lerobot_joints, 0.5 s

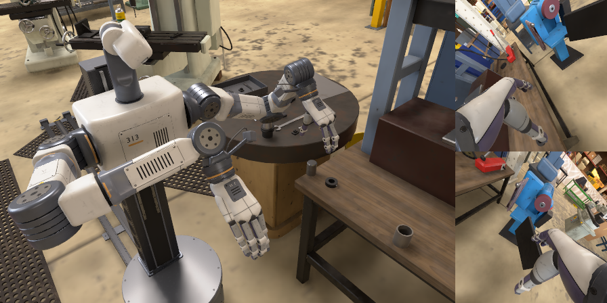R joints 106 16 -85 100 -110 92 -98, 540 27 350, 0 0 -100, 100 0 0, 96, tips 15 -12 123, 21 106 124, 4 106 125, -13 107 122, -28 104 102. L joints -9 61 52 129 76 -103 16, 364 450 304, 0 0 -100, -100 0 0, 96, tips 15 12 123, 24 -105 124, 6 -106 125, -10 -40 66, -21 -39 59. Torso joints 588. Base. Camera 938 -272 937, -67 45 -59, 59 80 -6
{"right_j1.pos": 106.1, "right_j2.pos": 16.5, "right_j3.pos": -85.1, "right_j4.pos": 99.7, "right_j5.pos": -109.9, "right_j6.pos": 92.1, "right_j7.pos": -98.0, "right_grip.pos": 100, "right_thumb_x.pos": 14.9, "right_thumb_y.pos": -12.0, "right_thumb_z.pos": 123.1, "right_index_x.pos": 21.1, "right_index_y.pos": 105.6, "right_index_z.pos": 124.2, "right_middle_x.pos": 3.9, "right_middle_y.pos": 106.3, "right_middle_z.pos": 125.3, "right_ring_x.pos": -12.6, "right_ring_y.pos": 106.7, "right_ring_z.pos": 121.6, "right_little_x.pos": -28.2, "right_little_y.pos": 104.4, "right_little_z.pos": 102.2, "left_j1.pos": -9.3, "left_j2.pos": 61.1, "left_j3.pos": 51.9, "left_j4.pos": 129.4, "left_j5.pos": 75.7, "left_j6.pos": -103.5, "left_j7.pos": 15.5, "left_grip.pos": 100, "left_thumb_x.pos": 15.1, "left_thumb_y.pos": 12.1, "left_thumb_z.pos": 123.0, "left_index_x.pos": 23.9, "left_index_y.pos": -105.0, "left_index_z.pos": 124.4, "left_middle_x.pos": 5.9, "left_middle_y.pos": -106.1, "left_middle_z.pos": 125.3, "left_ring_x.pos": -10.0, "left_ring_y.pos": -40.0, "left_ring_z.pos": 65.9, "left_little_x.pos": -21.2, "left_little_y.pos": -38.6, "left_little_z.pos": 59.4, "t1.pos": 588.5, "forward.pos": 0.0, "left.pos": 0.0, "turn_left.pos": 0.0}

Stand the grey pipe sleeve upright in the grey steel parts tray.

{"right_j1.pos": 106.1, "right_j2.pos": 16.5, "right_j3.pos": -85.1, "right_j4.pos": 99.6, "right_j5.pos": -109.9, "right_j6.pos": 92.1, "right_j7.pos": -98.1, "right_grip.pos": 100, "right_thumb_x.pos": 14.9, "right_thumb_y.pos": -12.0, "right_thumb_z.pos": 123.1, "right_index_x.pos": 21.1, "right_index_y.pos": 105.6, "right_index_z.pos": 124.3, "right_middle_x.pos": 3.9, "right_middle_y.pos": 106.3, "right_middle_z.pos": 125.3, "right_ring_x.pos": -12.6, "right_ring_y.pos": 106.7, "right_ring_z.pos": 121.6, "right_little_x.pos": -28.2, "right_little_y.pos": 104.3, "right_little_z.pos": 102.2, "left_j1.pos": -6.2, "left_j2.pos": 64.5, "left_j3.pos": 37.4, "left_j4.pos": 121.4, "left_j5.pos": 66.5, "left_j6.pos": -93.3, "left_j7.pos": 18.9, "left_grip.pos": 75, "left_thumb_x.pos": 15.1, "left_thumb_y.pos": -4.0, "left_thumb_z.pos": 124.3, "left_index_x.pos": 23.8, "left_index_y.pos": -89.4, "left_index_z.pos": 125.1, "left_middle_x.pos": 5.9, "left_middle_y.pos": -89.4, "left_middle_z.pos": 125.3, "left_ring_x.pos": -10.0, "left_ring_y.pos": -40.1, "left_ring_z.pos": 65.9, "left_little_x.pos": -20.9, "left_little_y.pos": -38.6, "left_little_z.pos": 59.2, "t1.pos": 588.5, "forward.pos": -0.2, "left.pos": 0.0, "turn_left.pos": 0.0}
